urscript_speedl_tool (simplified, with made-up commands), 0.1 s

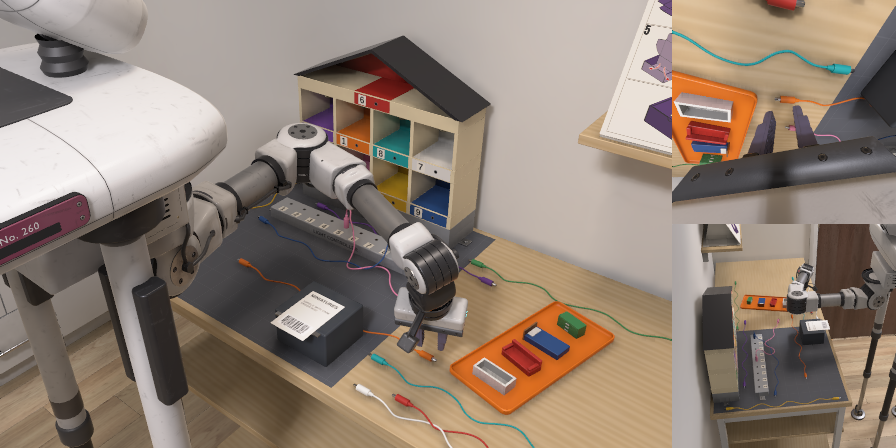R 150 810 903, 9 94 33, -96 -1 30, 26. Base. Camera 865, -1 53 85, 100 2 0

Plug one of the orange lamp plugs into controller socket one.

speedl(in_tool([-0.003, 0.001, 0.007, -0.24, -0.01, -0.69]), a=5)
rq_move(196)
set_base([0.000, 0.000, 0.00])
